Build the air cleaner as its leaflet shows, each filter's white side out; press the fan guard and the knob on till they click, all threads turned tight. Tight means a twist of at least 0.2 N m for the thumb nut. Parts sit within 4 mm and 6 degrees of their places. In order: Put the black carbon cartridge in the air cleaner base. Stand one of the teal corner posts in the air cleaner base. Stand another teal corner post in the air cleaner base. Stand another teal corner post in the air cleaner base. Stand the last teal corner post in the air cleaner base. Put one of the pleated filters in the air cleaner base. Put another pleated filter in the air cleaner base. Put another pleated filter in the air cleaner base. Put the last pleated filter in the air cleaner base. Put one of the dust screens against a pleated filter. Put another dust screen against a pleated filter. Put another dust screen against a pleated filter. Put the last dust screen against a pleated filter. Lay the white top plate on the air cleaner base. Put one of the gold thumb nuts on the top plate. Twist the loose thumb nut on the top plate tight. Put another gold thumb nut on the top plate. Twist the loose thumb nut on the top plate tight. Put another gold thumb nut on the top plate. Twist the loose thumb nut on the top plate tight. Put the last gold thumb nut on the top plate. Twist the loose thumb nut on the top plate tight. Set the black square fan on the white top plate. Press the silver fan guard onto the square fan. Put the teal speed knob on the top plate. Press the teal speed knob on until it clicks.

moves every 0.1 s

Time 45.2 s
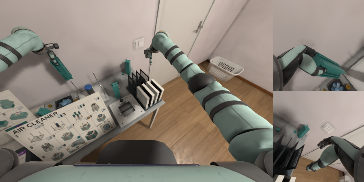C552 R521598398500600500476500597068t513499605i518580605m503579606e565569313 L375588377500600501555500417032t512483604i518439606m504438606e379548283 E500552

L501501498
L501505498
L501507498
L501507498
L501506499
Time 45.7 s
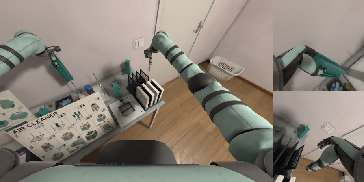C552 R521598398500600500476500597068t513499605i518580605m503579606e565569313 L374592377500600500555500417032t512483604i518439606m504438606e379550282 E500552

L501505499
L501503498
L502501498
L502500499
hold
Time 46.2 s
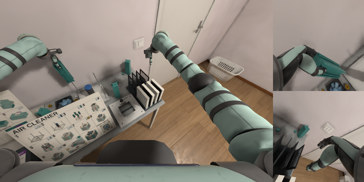C552 R521598398500600500476500597068t513499605i518580605m503579606e565569313 L374595377500600500555500417032t512483604i518439606m504438606e379551282 E500552

hold
L501498498
hold
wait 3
L502501499499500501500
L503508500
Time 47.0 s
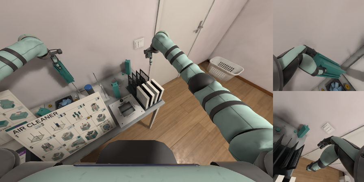C552 R521598398500600500476500597068t513499605i518580605m503579606e565569313 L374595377500600500555500417032t512483604i518439606m504438606e379551283 E500552

L503519500
L502533499499499501500
L501548500
L500557501499500499500
L498564499
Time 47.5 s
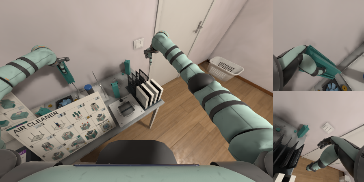C552 R521598398499600500476500597068t513499605i518580605m503579606e563568314 L375606379499600501556502417032t511483604i518438606m504438605e380557286 E500552

L497502503500500499500t505482496
Lt506482496
L497503501t506482496
Li500509498m500510497
Lt503480495m500509497
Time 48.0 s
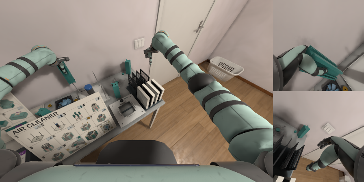C552 R521598398500600500476500597068t513499605i518580605m503579606e566568312 L375608378500600500556500417033t514485604i518440605m504440605e382557284 E500552

Lt501483497
L502497498501500500500
L500498498
L500498497502501499500
L500498496503502499500
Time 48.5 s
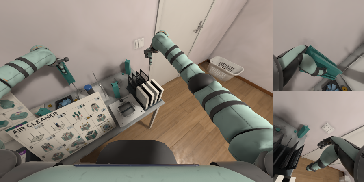C552 R521598398500600500476500597068t513499605i518580605m503579606e565569313 L375607378500600502555502417033t513485604i518439605m504439605e380557283 E500552

L500496496503502498500
L500496495503502498500
L501495495
L501494496502501499500
L500492497
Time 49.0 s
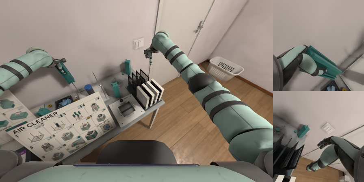C552 R521598398500600500476500597068t513499605i518580605m503579606e565569313 L375606377503600507553505415033t513485604i518439605m504439605e377557279 E500552

L501489498
L502485498
L502482499
L504481499
L506482500
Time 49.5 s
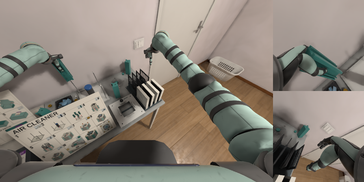C552 R521598398500600500476500597068t513499605i518580605m503579606e565569313 L375599377503600507553505415033t513485604i518439605m504439605e377553279 E500552

L513487503
L520492505
L523495506
L523497506
L518497504
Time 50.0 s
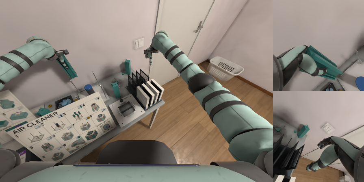C552 R521598398500600500476500597068t513499605i518580605m503579606e565569313 L384596380503600507553505415033t513485604i518439605m504439605e380553283 E500552

L512498502
L507498500
hold
hold
hold
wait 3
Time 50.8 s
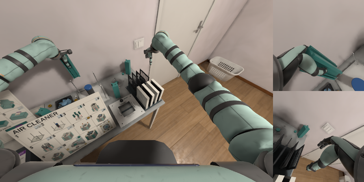C552 R521598398500600500476500597068t513499605i518580605m503579606e565569313 L387596381503600507553505415033t513485604i518439605m504439605e381554285 E500552

L501500499
L500503499
L500510499
L501517499
L501525499
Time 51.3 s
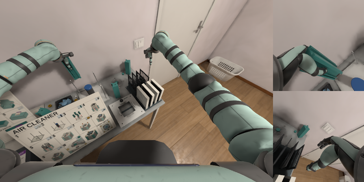C552 R521598398500600500476500597068t513499605i518580605m503579606e565569313 L387601381503600507553504415033t513485604i518439605m504439605e381556285 E500552

L501530499
L501534499
L501535499
L501536498
L501535498
